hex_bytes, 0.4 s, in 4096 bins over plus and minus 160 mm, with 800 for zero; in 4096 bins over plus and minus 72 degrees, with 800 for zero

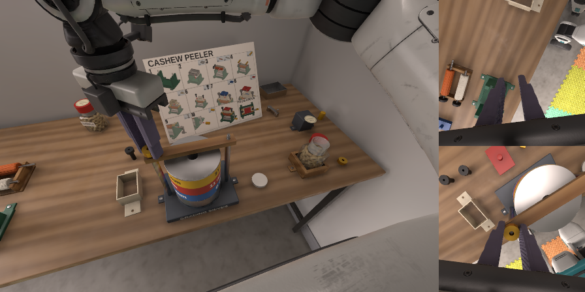R -147 282 239, 0 100 0, 90 -1 -44, 26. L -469 204 154, 0 100 0, 72 0 -70, 25. Base. Head -17 49. Camera 507, 0 75 66, 100 0 0

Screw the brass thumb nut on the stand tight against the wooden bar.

7FF7FA804803809D52FF9800800800800800800CEE800800800800800
